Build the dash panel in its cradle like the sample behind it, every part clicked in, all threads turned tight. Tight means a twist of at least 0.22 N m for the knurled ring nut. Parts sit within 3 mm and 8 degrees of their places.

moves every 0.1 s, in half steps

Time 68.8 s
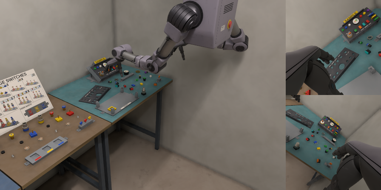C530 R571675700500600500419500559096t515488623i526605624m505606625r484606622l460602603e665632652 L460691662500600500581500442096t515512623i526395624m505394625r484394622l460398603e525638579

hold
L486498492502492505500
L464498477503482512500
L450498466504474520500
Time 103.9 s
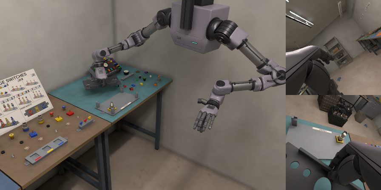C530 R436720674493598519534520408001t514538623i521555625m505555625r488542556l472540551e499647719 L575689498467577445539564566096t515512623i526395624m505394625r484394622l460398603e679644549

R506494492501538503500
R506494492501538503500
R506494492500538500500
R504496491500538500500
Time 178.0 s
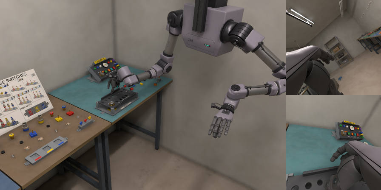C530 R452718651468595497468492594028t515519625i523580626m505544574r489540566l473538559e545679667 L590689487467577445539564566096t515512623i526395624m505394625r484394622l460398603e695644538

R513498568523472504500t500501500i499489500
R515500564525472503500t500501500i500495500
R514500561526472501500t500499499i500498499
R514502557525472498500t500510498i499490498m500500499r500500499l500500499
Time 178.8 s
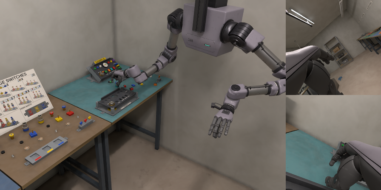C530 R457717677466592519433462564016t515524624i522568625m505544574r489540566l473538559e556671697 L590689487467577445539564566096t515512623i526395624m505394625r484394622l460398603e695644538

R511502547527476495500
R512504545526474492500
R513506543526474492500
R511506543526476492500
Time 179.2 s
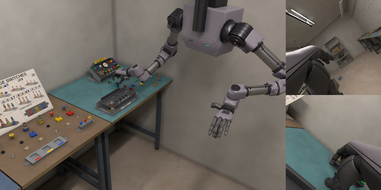C530 R460718686466589529422456545019t515522625i523570626m505544575r489540566l473538560e559664708 L590689487467577445539564566096t515512623i526395624m505394625r484394622l460398603e695644538

R511508543527476490500
R512508541525476489500
R515510540526476487500
R513512539526476487500
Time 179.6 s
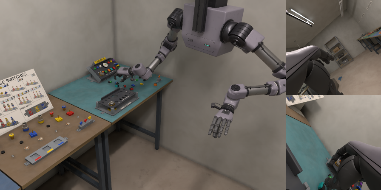C530 R463720696467585542412457518019t515522625i523570626m505544575r489540566l473538560e559657717 L590689487467577445539564566096t515512623i526395624m505394625r484394622l460398603e695644538

R512512536524476487500
R515514535524476487500
R516516532525474485500
R517520530523474484500
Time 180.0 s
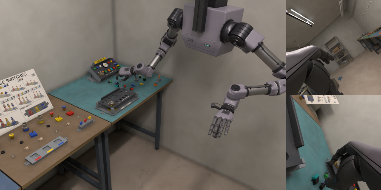C530 R466723704467579551406465493019t515522625i523570626m505544575r489540566l473538560e559650723 L590689487467577445539564566096t515512623i526395624m505394625r484394622l460398603e695644538

R517522530521476483500
R521526527521476483500
R523532526521478483500
R523540522513488486500
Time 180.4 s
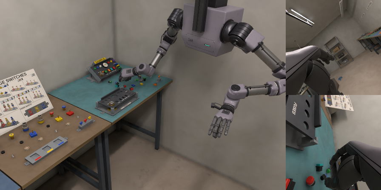C530 R470729710467575558406479473019t515522625i523570626m505544575r489540566l473538560e560646726 L590689487467577445539564566096t515512623i526395624m505394625r484394622l460398603e695644538

R520544514505498489500
R513528506
hold
hold
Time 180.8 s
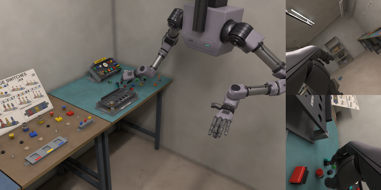C530 R473734712470575558405483473019t515522625i523570626m505544575r489540566l473538560e562648724 L590689487467577445539564566096t515512623i526395624m505394625r484394622l460398603e695644538

hold
hold
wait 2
R497500501
hold
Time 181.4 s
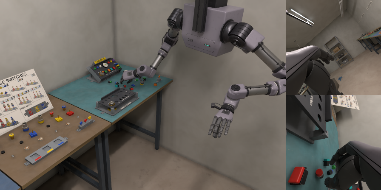C530 R473734712470576558405483473019t515522625i523570626m505544575r489540566l473538560e562648724 L590689487467577445539564566096t515512623i526395624m505394625r484394622l460398603e695644538

hold
hold
R502502501503500499500i500501500
R504508502t500498500i500502500
R506516501
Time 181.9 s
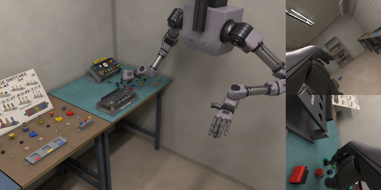C530 R473735712470575559405484473020t515522625i523571626m505544575r489540566l473538560e562649724 L590689487467577445539564566096t515512623i526395624m505394625r484394622l460398603e695644538

R506522501
R502524501
R500524500t500503500i500497500
R500520500t500506500i499494500
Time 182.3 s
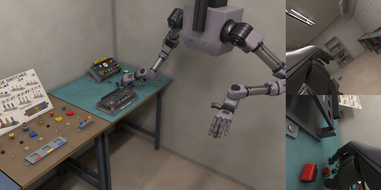C530 R473740712470575559405484473021t515521625i523572626m505544575r489540566l473538560e563653720 L590689487467577445539564566096t515512623i526395624m505394625r484394622l460398603e695644538

R501514498t500506500
R500508500t500506500i499494500
Rt500505500i500495500
Rt500503499i499496499m500500499r500500499l500500499
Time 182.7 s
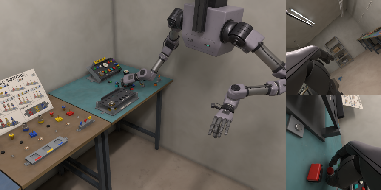C530 R473742712470575559405484473010t515529625i522564626m505544575r489540566l473538560e563654719 L590689487467577445539564566096t515512623i526395624m505394625r484394622l460398603e695644538

Rt500508498i499491498m500500497r500500497l500500498
Rt500502500i500497500m500500499r500499500l500500499
Ri500499500r500500501
Rt501506499i499494498m500500499r500501500
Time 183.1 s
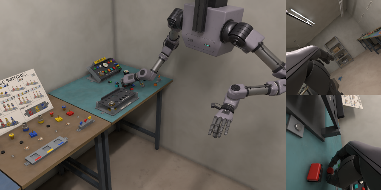C530 R474742712470575559405484473007t515530624i522561626m505544573r489540565l473538559e563654719 L590689487467577445539564566096t515512623i526395624m505394625r484394622l460398603e695644538

Rt502512496i499489495m500500497r500500497l500500497
Rt502513495i499488495r500500497
Rt502514496i499487496m500500497r500500497
Ri499487496m500500497r500500497l500500498
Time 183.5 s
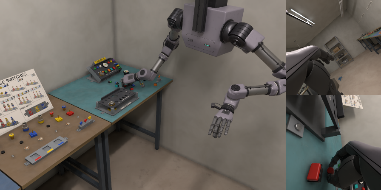C530 R474742712470575559405484473005t514532624i522560625m505544570r489540562l473538556e563654719 L590689487467577445539564566096t515512623i526395624m505394625r484394622l460398603e695644538

Rm500500497l500500498
Rm500500497r500500497l500500498
hold
R500498500m500500497r500501497l500501498
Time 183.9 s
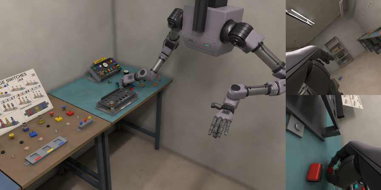C530 R474742712470575559405484473004t514532624i522560625m505544566r489540559l473538554e563654719 L590689487467577445539564566096t515512623i526395624m505394625r484394622l460398603e695644538

R500494500
R500488500
R500486500t503513496m500501498r500501499l500501499
R500482500
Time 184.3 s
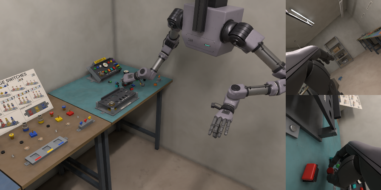C530 R474739712470575559405484473005t514532624i522560625m505544563r488542557l473539552e563653721 L590689487467577445539564566096t515512623i526395624m505394625r484394622l460398603e695644538

R500474500
R498466499
R490456493501488498500
R483450488502476496500
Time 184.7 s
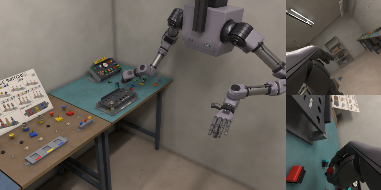C530 R473733711469575558406484470005t514532624i522560625m505545563r488542556l472539551e561646726 L590689487467577445539564566096t515512623i526395624m505394625r484394622l460398603e695644538

R479454479501468494500
R475462469497466492500
R471466454492466490500
R469470442488468488500
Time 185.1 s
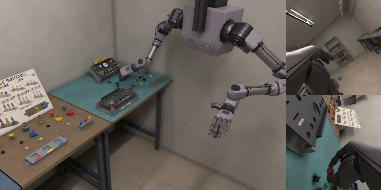C530 R467724704460578548415488448005t514532624i522560625m505545563r488542556l472539551e548631734 L590689487467577445539564566096t515512623i526395624m505394625r484394622l460398603e695644538

R478476428486470487500
R487478417484470486500
R495480410478476486500t504514496r500501499l500501499
R498480409474482484500
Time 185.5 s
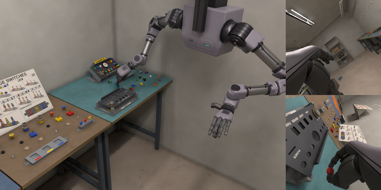C530 R464719687460587529427489433005t514532624i522560625m505545563r488542556l472540551e535622734 L590689487467577445539564566096t515512623i526395624m505394625r484394622l460398603e695644538

R508484409471488482500
R519486414472490480500
R530490424471492478500
R534492434472496479500
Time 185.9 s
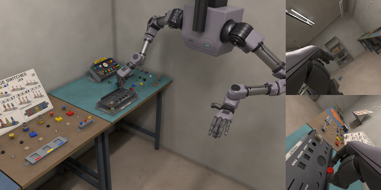C530 R469716666474597505430485430005t515532624i522560625m505545563r488543556l472540551e532621733 L590689487467577445539564566096t515512623i526395624m505394625r484394622l460398603e695644538

R533494442471500476500
R534496450472502474500e529530498
R531498457474504475500e543540498
R532500460474506475500e546542495
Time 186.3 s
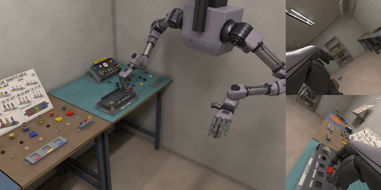C530 R476715656490599487427484434005t515532624i522560625m505545563r488543556l472540551e538628733 L589689487467577445539564566096t515512623i526395624m505394625r484394622l460398603e695644538

R531502466476506476500e533530495
R531500470477506474500e520518496
R531502477478506470500
R531504479481508469500
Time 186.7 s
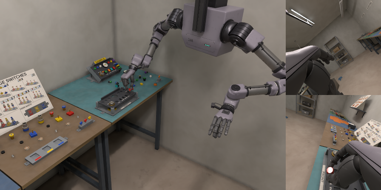C530 R485715648511594468420490440005t515532624i522560625m505545563r488543556l472540551e543632732 L590689487467577445539564566096t515512623i526395624m505394625r484394622l460398603e695644538

R530506483481508469500
R526508487481508469500
R520508494484510468500
R516510499486510467500
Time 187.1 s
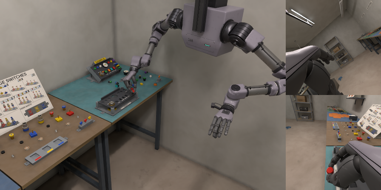C530 R490716645527586456416499446005t515532624i522560625m505545563r488543556l472540551e541631732 L590689487467577445539564566096t515512623i526395624m505394625r484394622l460398603e695644538

R514516502487512470500
R511518505488512473500
R509514504492508483500
R502504501498504495500
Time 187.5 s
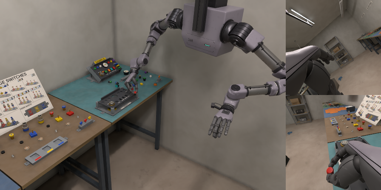C530 R493719645538576447413511452005t515532624i522560625m505545563r488543556l472540551e537630732 L590689487467577445539564566096t515512623i526395624m505394625r484394622l460398603e695644538

hold
hold
B500499500
B502492500
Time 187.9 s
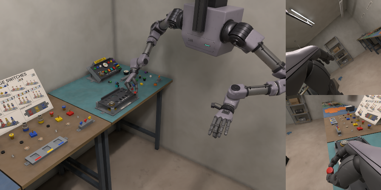C530 R493719645538576447413511453005t515532624i522560625m505545563r488543556l472540551e538630732 L590689487467577445539564566096t515512623i526395624m505394625r484394622l460398603e695644538

B506478500
B510464499
B512453499
B514446499
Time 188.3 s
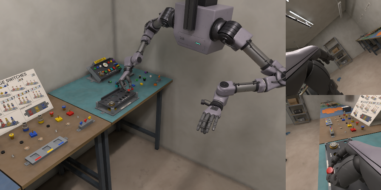C530 R479719655538576447412511453005t515532624i522560625m505545563r488543556l472540551e527630740 L575689497467577445540564566096t515512623i526395624m505394625r484394622l460398603e683644546

B514446499
B513450499
B510460499
B507472500
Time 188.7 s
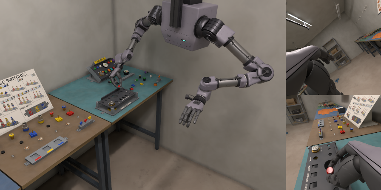C530 R462719669538576447412511453005t515532624i522560625m505545563r488543556l472540551e509630754 L558690510467577445540564566096t515512623i526395624m505394625r484394622l460398603e665644559

B503488500
R506502496
hold
hold
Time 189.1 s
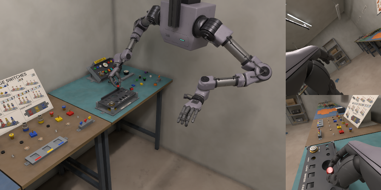C530 R462719669538576447412511453005t515532624i522560625m505545563r488543556l472540551e506630756 L557689511467577445540564566096t515512623i526395624m505394625r484394622l460398603e663644561

hold
hold
hold
R495488498496508505500
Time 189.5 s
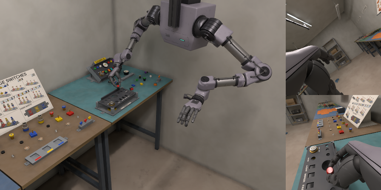C530 R461719669537576446412511454005t515532624i522560625m505545563r488543556l472540551e506630755 L557689511467577445540564566096t515512623i526395624m505394625r484394622l460398603e663644561

R490476498491518511500
R494478504485522513500
R498484510483524512500
R498494508488514508500
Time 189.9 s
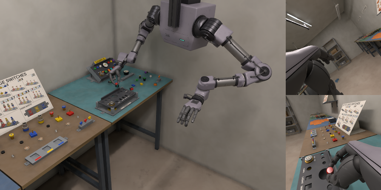C530 R459715670522573435405500467005t515532624i522560625m505545563r488543556l472540551e517633756 L557689511467577445540564566096t515512623i526395624m505394625r484394622l460398603e663644561

R504502495492498503500
R501506489495488502500
R503510488500484500500
R508522488511480496500
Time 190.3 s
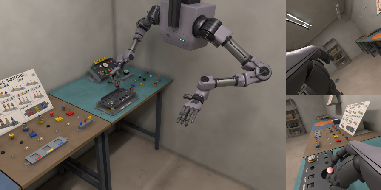C530 R460716668527572436409498459005t515532624i522560625m505545563r488543556l472540551e511631756 L557689511467577445540564566096t515512623i526395624m505394625r484394622l460398603e663644561

R509538489518476490500
R508546497517486488500
R505546504514496489500
R504530506508502493500
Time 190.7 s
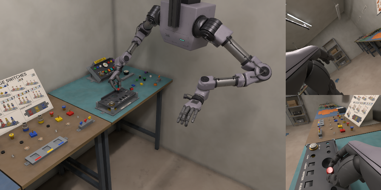C530 R462725667537575446413509452005t515532624i522560625m505545563r488543556l472540551e512639752 L557689511467577445540564566096t515512623i526395624m505394625r484394622l460398603e663644561

R501510503
hold
hold
hold
hold
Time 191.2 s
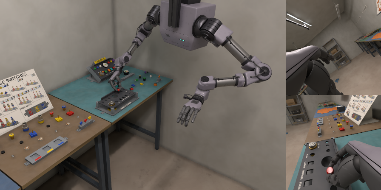C530 R462726668538575446412511453005t515532624i522560625m505545563r488543556l472540551e513640752 L557689511467577445540564566096t515512623i526395624m505394625r484394622l460398603e663644561

R500500500
R501500498
hold
hold
hold
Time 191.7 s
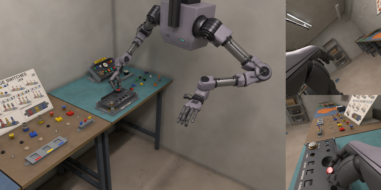C530 R462726668538575446412511453005t515532624i522560625m505545563r488543556l472540551e513640752 L557689511467577445540564566096t515512623i526395624m505394625r484394622l460398603e663644561

R500504500507498499500
R500508500512500497500
R500508500
R500508500503500499500
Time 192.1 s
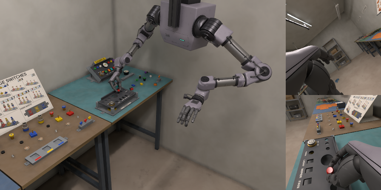C530 R463728668539578450413514454005t515532624i522560625m505545563r488543556l472540551e515643750 L557689511467577445540564566096t515512623i526395624m505394625r484394622l460398603e663644561

R499508502
R500508500
hold
hold
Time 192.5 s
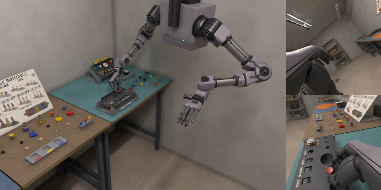C530 R462729668539578451413514453005t515532624i522560625m505545563r488543556l472540551e516644750 L557689511467577445540564566096t515512623i526395624m505394625r484394622l460398603e663644561

hold
R500506500
R500508500t502510497i499490496
R500506500t501503499i500496499
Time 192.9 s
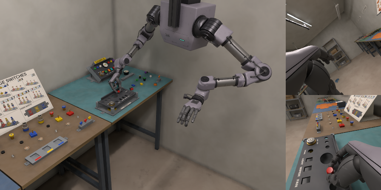C530 R462730668539578451413515453005t515532624i522560625m505545563r488543556l472540551e516645749 L557689511467577445540564566096t515512623i526395624m505394625r484394622l460398603e663644561

Rt500499500i500501500
hold
Rt500499500i500501500
hold
Rt500497500i500503500
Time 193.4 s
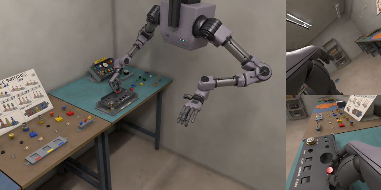C530 R462730668539578451413515453008t515530624i522562626m505545563r488543556l472540551e516645749 L557689511467577445540564566096t515512623i526395624m505394625r484394622l460398603e663644561

Rt500494500i500507500m500499503r500499503l500499502
Rm500499507r500499505l501498505
Ri500504500m500498507r500499505l501498506
Ri500501500m500500506r500499506l500498505
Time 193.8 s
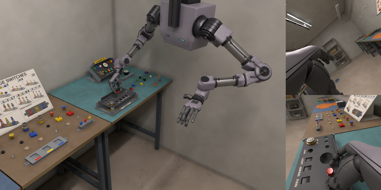C530 R462730668539578451413515453016t515525624i522569626m505543568r488542559l473539554e516645749 L557689511467577445540564566096t515512623i526395624m505394625r484394622l460398603e663644561

Rm500500505r500499505l500499504
Rr500499504
hold
Rr500499501
Rl500500501
hold
R500498500
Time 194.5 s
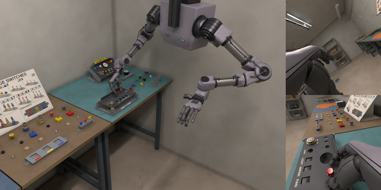C530 R462730668539578451413515453017t515524624i522569626m505543574r489540566l473537560e516645749 L557689511467577445540564566096t515512623i526395624m505394625r484394622l460398603e663644561

R500494500
R500488500
R500484500
R500482500501500503500t501501500i500499500
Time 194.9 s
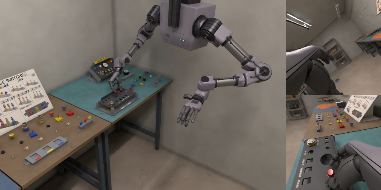C530 R462728668539578451413515453017t515524624i522569626m505543574r489540566l473537560e515643750 L557689511467577445540564566096t515512623i526395624m505394625r484394622l460398603e663644561

R496478505501492512500t501504499i500496499l500500499
R493476510503484523500t500501500i500499500l500501500
R488478517505482528500
R487486525506482529500
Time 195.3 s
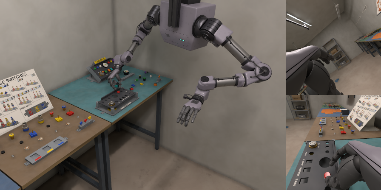C530 R460723670532584456416503446014t515526624i522567625m505543574r489540566l473538560e512636754 L557689511467577445540564566096t515512623i526395624m505394625r484394622l460398603e663644561

R484490530506480529500
R482492534509478528500l500499500
R478496538510478527500
R477498540510480527500
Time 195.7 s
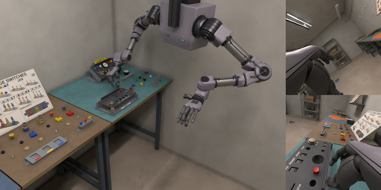C530 R456722678519592466426490433015t515525624i522567626m505543574r489540566l473537560e505627756 L557689511467577445540564566096t515512623i526395624m505394625r484394622l460398603e663644561

R476500544509480528500
R477502545509480528500
R477504551510480527500
R478506558509480528500e471464500
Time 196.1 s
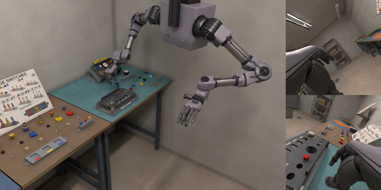C530 R451722686506596473439482423015t515525624i522568626m505543574r489540566l473537560e500620757 L557689511467577445540564566096t515512623i526395624m505394625r484394622l460398603e663644561

R485508566509482528500e500484504
R496512571508484526500e535508510
R512518565504492520500e542514510
R515518553500500513500e536512508
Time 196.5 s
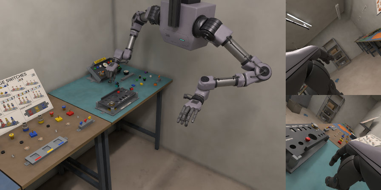C530 R448724701490597479453477415015t515525624i522568626m505543574r489540566l473537560e503619759 L557689511467577445540564566096t515512623i526395624m505394625r484394622l460398603e663644561

R509512533e524508505
R505506513
hold
hold
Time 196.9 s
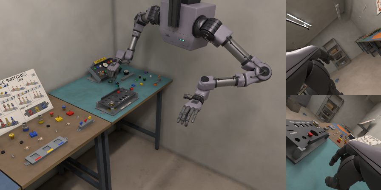C530 R450726707486597479454474415015t515525624i522568626m505543574r489540566l473537560e507620759 L557689511467577445540564566096t515512623i526395624m505394625r484394622l460398603e663644561

hold
B502493500
B506480500
B510467500
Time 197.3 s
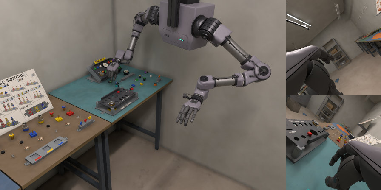C530 R449727707486597478453474415015t515525624i522568626m505543574r489540566l473537560e504620762 L556689511467577445540564565096t515512623i526395624m505394625r484394622l460398603e660644563

B512462499
B510467499
R503500497500500500500 B506481500
hold
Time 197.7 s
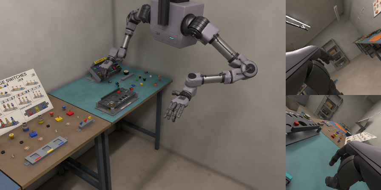C530 R435726717485597479453474415015t515525624i522568626m505543574r489540566l473537560e492620769 L542690521466577445540564566096t515512623i526395624m505394625r484394622l460398603e648644570

R507504494
hold
hold
hold
